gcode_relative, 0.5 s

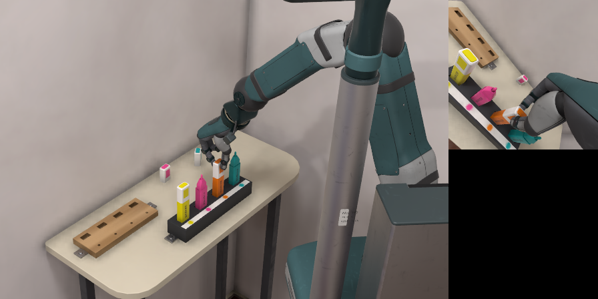R 452 305 123, 1 -18 -98, 66 74 -13, 3, tips 16 33 124, 16 59 126, 7 44 64. Base. Camera -905 455 1083, 82 -10 -56, -10 -99 3

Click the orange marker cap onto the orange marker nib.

G91 G1 X0.5 Y-0.1 Z18.1 A0.0 B0.0 C0.0 S0.0
